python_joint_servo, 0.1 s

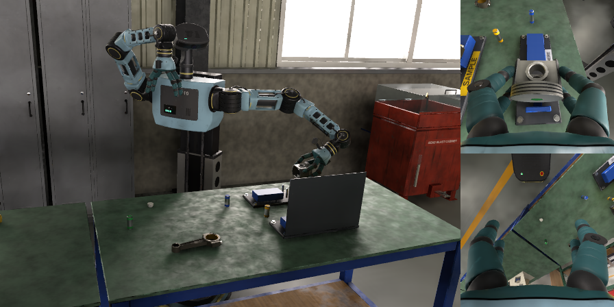R joints 140 2 -95 75 139 -100 -15, 341 67 1288, 0 0 -100, 0 100 0, 112, tips 19 -66 131, 19 66 131, -19 66 131, -19 -66 131. L joints 85 133 -115 67 -30 95 143, 85 596 971, 53 -59 -61, -75 -67 0, 63, tips 19 39 131, 19 -40 131, -19 -41 131, -19 40 131. Torso joints 738. Base. Camera 1822 987 1594, -88 -37 -31, -40 91 5
right.servo_j([2.439, 0.037, -1.650, 1.310, 2.427, -1.746, -0.254])
right.gripper.move(0.112)
right.move_thumb(0.019, -0.066, 0.131)
right.move_index(0.019, 0.066, 0.131)
right.move_middle(-0.019, 0.066, 0.131)
right.move_ring(-0.019, -0.066, 0.131)
left.servo_j([1.490, 2.330, -2.012, 1.176, -0.531, 1.657, 2.501])
left.gripper.move(0.063)
left.move_thumb(0.019, 0.039, 0.131)
left.move_index(0.019, -0.040, 0.131)
left.move_middle(-0.019, -0.041, 0.131)
left.move_ring(-0.019, 0.040, 0.131)
torso.move(0.738)
base.move(0.000, 0.000, 0.000)

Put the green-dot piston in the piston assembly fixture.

right.servo_j([2.440, 0.037, -1.650, 1.310, 2.428, -1.747, -0.255])
left.servo_j([1.522, 2.323, -2.081, 1.132, -0.499, 1.641, 2.477])
left.gripper.move(0.048)
left.move_thumb(0.018, 0.019, 0.128)
left.move_index(0.019, -0.009, 0.125)
left.move_middle(-0.019, -0.010, 0.125)
left.move_ring(-0.019, 0.009, 0.125)
